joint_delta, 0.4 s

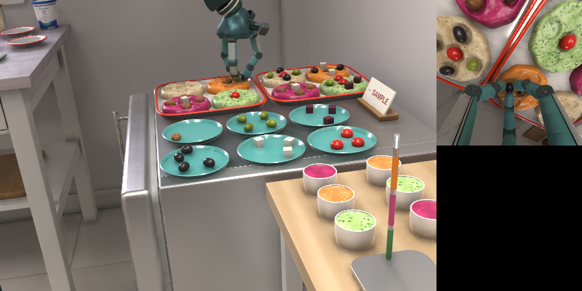R joints -52 55 27 -28 -50 -134, 490 453 887, 0 0 -100, -95 -30 0, 15, tips 0 -15 153, 14 8 152, -14 8 152. Torso joints 727. Base. Camera 601 -752 1235, -14 90 -41, 99 11 -8

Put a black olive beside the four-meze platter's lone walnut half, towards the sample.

R500503492497505504498i500500500m500500500 B500500500
